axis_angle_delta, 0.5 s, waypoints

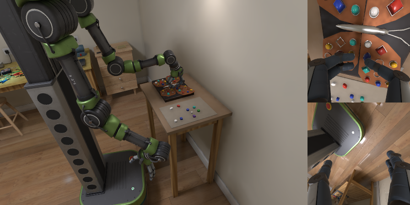R 257 -248 631, -29 8 -95, 73 -63 -28, 126, tips 0 -75 146, 12 74 147, -12 74 147. L 556 234 827, -17 -4 -98, 96 22 -17, 21, tips 0 21 133, 12 -17 130, -12 -17 131. Base. Camera 329 -868 1505, 5 81 -58, 99 -12 -9

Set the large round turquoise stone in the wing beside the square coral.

right position: 0.0 0.0 0.0
left position: 1.3 0.6 0.6; rotation: -0.27 0.96 -0.08 0.3; gripper: 1.8; thumb: 0.0 -0.2 -0.3; index: 0.0 0.0 0.0; middle: 0.0 0.1 0.0
base: 0.0 0.0 0.0
